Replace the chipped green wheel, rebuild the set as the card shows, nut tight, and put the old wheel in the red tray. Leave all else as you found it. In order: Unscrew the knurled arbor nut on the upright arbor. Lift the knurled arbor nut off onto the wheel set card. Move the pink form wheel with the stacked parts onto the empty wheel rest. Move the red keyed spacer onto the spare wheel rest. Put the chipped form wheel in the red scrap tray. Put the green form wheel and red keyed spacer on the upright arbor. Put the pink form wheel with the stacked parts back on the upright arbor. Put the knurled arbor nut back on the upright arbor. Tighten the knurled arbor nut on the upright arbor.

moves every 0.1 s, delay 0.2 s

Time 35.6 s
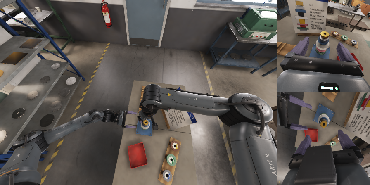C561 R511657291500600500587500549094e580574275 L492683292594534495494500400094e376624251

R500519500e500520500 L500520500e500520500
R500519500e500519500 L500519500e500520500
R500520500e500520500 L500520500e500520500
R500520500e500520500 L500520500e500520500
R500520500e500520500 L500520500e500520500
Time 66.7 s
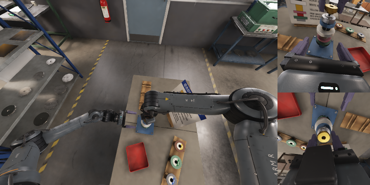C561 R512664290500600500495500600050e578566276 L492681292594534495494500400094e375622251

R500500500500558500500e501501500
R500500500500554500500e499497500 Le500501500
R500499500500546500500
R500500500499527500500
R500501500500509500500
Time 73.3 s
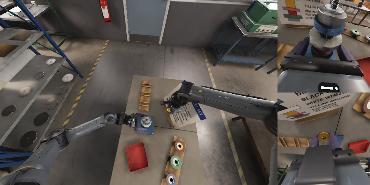C561 R558672308500600499513499401039e601561265 L514692290594534495494500400094e392634255

hold
L500500500500500500460
L500500500500500500460
L500500500500500500460
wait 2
L500500500500500500460
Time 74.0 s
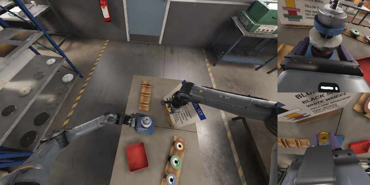C561 R558673308500600500513500401039e601561264 L514692290594534495494500400083e392634255

L500500499500501500460
L500500499500501500490
L500500499500500500490
L500500500500500500490
hold
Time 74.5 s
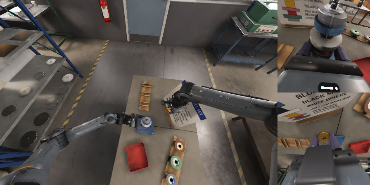C561 R558673309500600500513500401039e601561264 L514692290594534494494500400069e392634255

hold
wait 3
L500495500
L500488500
L500474500
L500463500
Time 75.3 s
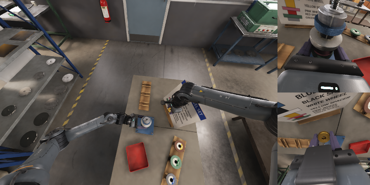C561 R558673308500600500513500401039e601561264 L514690290593535494494500400069e391634255

L500454500
L500451500
L500451500
L500453501500500499500
L500462507500499499500
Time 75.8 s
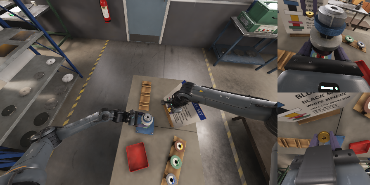C561 R558673308500600500513500401039e601561264 L514667290593535494494500400069e384627257

L500473517500498499500
L500486530500497499500
L500499540500496499500
L500514541500496499500
L499526538500496499500
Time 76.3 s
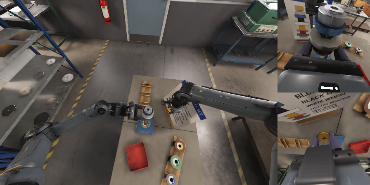C561 R558673308500600500513500401039e601561265 L514656301594535498498500400069e385624262

L499534534500497500500
L499537533501497500500
L500537533501496500500
L500537532500496500500
L499537532500497500500
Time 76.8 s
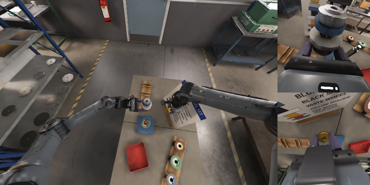C561 R558673308500600500513500401039e601561265 L514675320594535504505500400069e396627267

L499537532501497499500
L499535529501497499500
L500534524500497500500
L500532516
L500528508500499500500
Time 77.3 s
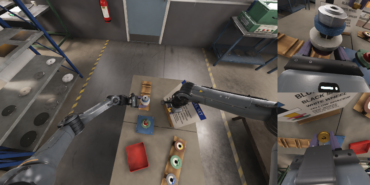C561 R558673308500600500513500401039e601561265 L513696336594534509510500400069e413629274

L499522503e519500504
L499517500e514500503
L500511501e512500501
L501507501
L500503501
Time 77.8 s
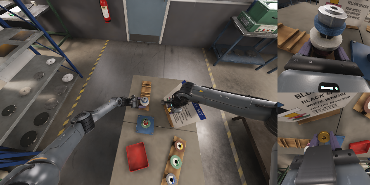C561 R558673308500600500513500401039e601561265 L513708338593534510511500401069e425630277

hold
hold
L500498501
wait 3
L500498501500500500500
hold
hold
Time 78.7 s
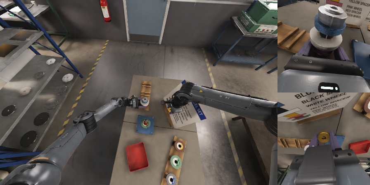C561 R558673308500600500513500401039e601561265 L513709338593535510511500401069e426630277

hold
L500500500500500499525
hold
hold
hold
hold
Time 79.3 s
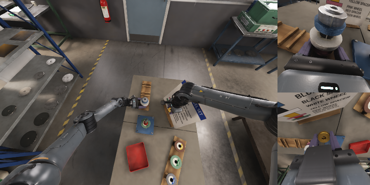C561 R558673308500600500513500401039e601561264 L513709338593534510511500401069e427630277

L499501500
L498500500
L494498499
L486495498
L473489497
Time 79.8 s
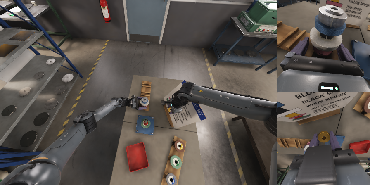C561 R558673308500600500513500401039e601561264 L513708338593534510511500401094e425630277

L464483494e449493494
L465480487500501500500
L474479475500502500500
L488479461500504499500
L499481449500506499500
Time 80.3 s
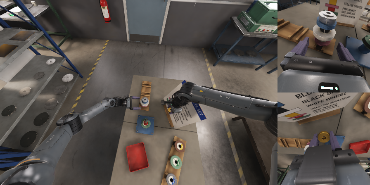C561 R558673308500600500513500401039e601561264 L498700333593535509510500401094e400626271

L505481443500507499500
L506480442500507500500
L505481444500506500500
L507484450500506499500
L513493462500505499500
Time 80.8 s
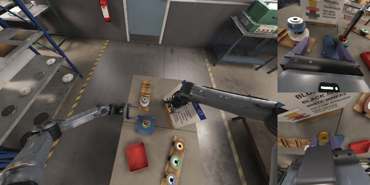C561 R558673308500600500513500401039e601561264 L497689305594535500500500400094e382622261

L521501476
L529509488
L532514495500501500500
L526512499
L516507500
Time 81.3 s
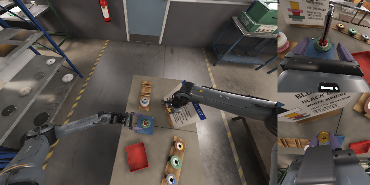C561 R558673308500600500513500401039e601561264 L508689290594534495494500400094e387627260

L506504500
hold
hold
L500500501500500500460
L500500500500500500460
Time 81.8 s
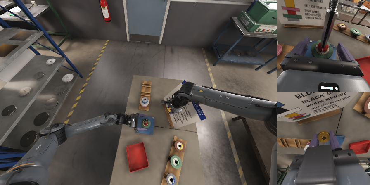C561 R558673308500600500513500401039e601561264 L514692289594534494494500400094e391629261

L500500500500500500460
L500500500500500500460
L500500500500500500460
L500500500500500500460
L500500500500500500460
L500500500500500500460
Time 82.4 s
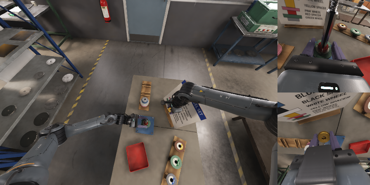C561 R558673308500600500513500401039e601561264 L514692290594534494494500400054e391629261

L500500500500500500460
L500500500500500500490
L500500500500500500490
L500500500500500500490
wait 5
L500493500
L500484500
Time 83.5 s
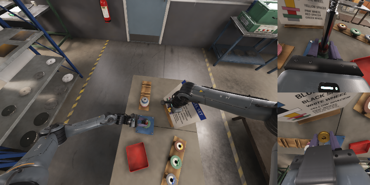C561 R558673308500600500513500401039e601561264 L514692290594534494494500400035e391629261

L500472500
L500462500
L500455500
L500453500
L500453500
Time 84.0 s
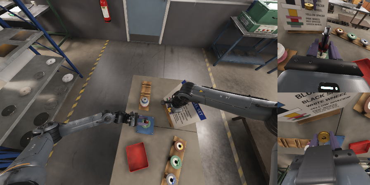C561 R558673308500600500513500401039e601561264 L514676290594535494494500400035e385624262

L500455499
L502463495
L504476490499502499500
L509494480500504499500
L514509469500506500500
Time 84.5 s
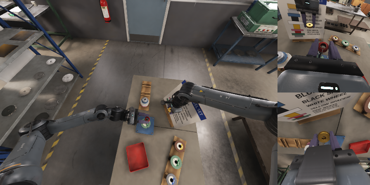C561 R558673308500600500513500401039e601561264 L515655287594534493493500400035e380617265

L519520457500508500500
L522526451500509500500
L525530450500509500500
L527532452500508500500
L529533455500508500500
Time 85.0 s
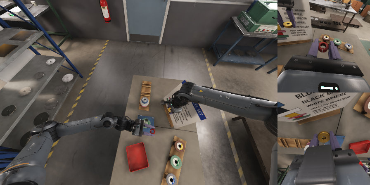C561 R558673308500600500513500401039e601561264 L525666265592534480478500402035e389627263

L531534457500508500500
L533535458500507500500
L533534460500506500500
L529531464500506501500
L524526470500505501500
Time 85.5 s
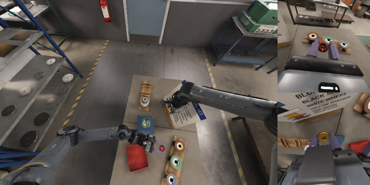C561 R558673308500600500513500401039e601561264 L543685241588534467465500406035e409640259

L516518479500503500500
L510510487500502500500
L504505495
hold
hold
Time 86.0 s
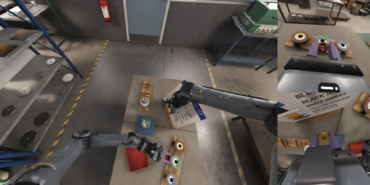C561 R558673308500600500513500401039e601561264 L551694230586534462459500409035e420644256

hold
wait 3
L505501497
L512504494
L523507490
L529508488e531502499
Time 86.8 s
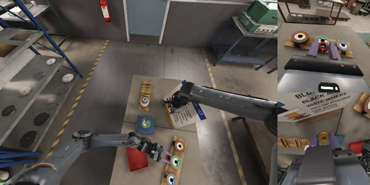C561 R558673308500600500513500401039e601561264 L553694230586534462459500409035e423645255

L529508488e532499503
L523509490e528498504
L513510494e518499501
L504510498
L500509500
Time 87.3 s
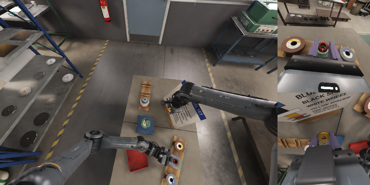C561 R558673308500600500513500401039e601561264 L566699224586534461459500409035e437645256

L500506500e503499502
L500503500e503498503
hold
L500500500
hold
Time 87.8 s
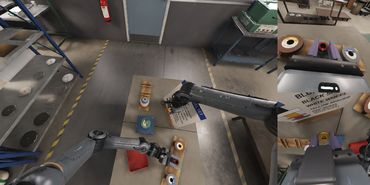C561 R558673308500600500513500401039e601561264 L567703224586534462459500409035e439644256

L500500500500500500540
L500500500500500500540
L500500500500500500540
L500500500500500500540
L500500500500500500540
L500500500500500500526
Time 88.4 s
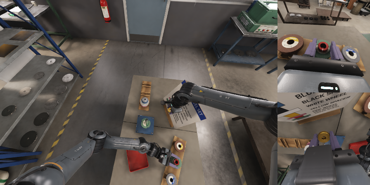C561 R558673308500600500513500401039e601561264 L567703224586534462459500409060e439645256

hold
hold
L500499500
L497494501
L492488504
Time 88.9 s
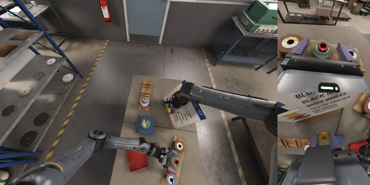C561 R558673308500600500513500401039e601561264 L567703224586534462459500409094e439645256

L484480509
L476473514500499501500
L465476523501498502500
L457482531501496503500
L453488537502495504500
